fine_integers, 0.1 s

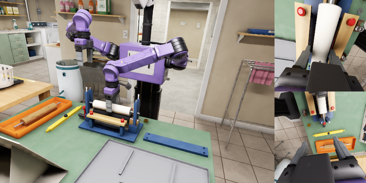R 464 -195 353, 0 0 -100, 100 6 0, 75. L 487 -20 134, 0 0 -100, -100 -5 0, 56. Base. Camera 1193 381 586, -86 -32 -40, -37 93 6
46438,-19524,35288,-21539,-22859,-12,7546,48673,-1994,13402,22745,-21628,0,5646,0,0,0

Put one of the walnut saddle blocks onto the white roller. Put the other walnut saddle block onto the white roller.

46189,-19279,34682,-21540,-22858,-9,7546,48601,-1976,13981,22742,-21630,-10,5646,-2,0,3
